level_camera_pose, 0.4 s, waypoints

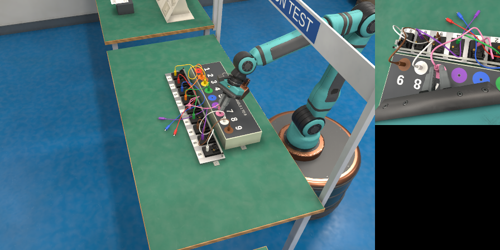R 149 1055 1122, -41 85 -33, -62 0 78, 11. Base. Camera 1962, 0 72 69, 100 0 0
R537764531459585467438500578011 B500500500

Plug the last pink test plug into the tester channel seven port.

R539766532459585467438500578000
